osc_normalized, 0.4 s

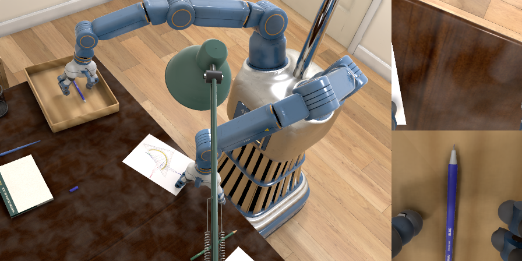R 646 -448 35, 20 -3 -98, 97 -15 21, 64, tips 0 -42 115, 15 45 117, -16 45 117. L 552 132 24, -2 5 -100, -40 92 6, 115, tips 0 72 116, 15 -71 118, -16 -71 117. Camera 1138 578 1175, -48 -42 -77, -76 63 13

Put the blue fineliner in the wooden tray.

[0.002, 0.002, 0.002, 0.000, 0.000, 0.000, -0.53, 0.000, -0.034, -0.010, 0.000, 0.000, 0.000, 0.000, 0.000, 0.000, 0.000, 0.000, 0.000, 0.000, 0.000, 0.000, -1.00, 0.000, 0.000, 0.000, 0.000, 0.000, 0.000, 0.000, 0.000, 0.000]
